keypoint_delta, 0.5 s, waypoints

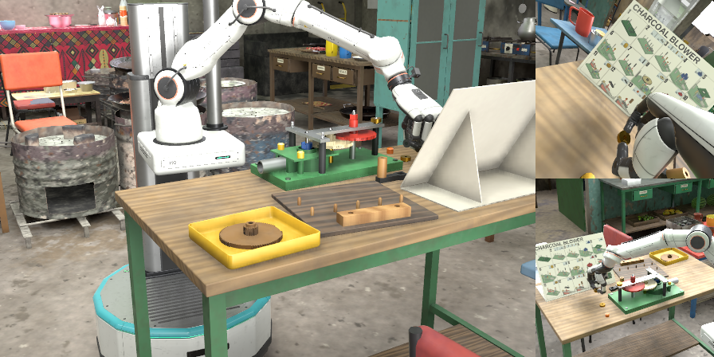R 420 422 1574, -1 100 -1, 61 0 -80, 10, tips 25 43 154, 25 87 157, 9 62 91, -14 59 82, -31 59 74. Base. Camera 440, 0 29 96, 100 1 0

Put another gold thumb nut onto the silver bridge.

R410446443503499490497500513t501507498i501493497m500502497r500502497l500500499 B500500500
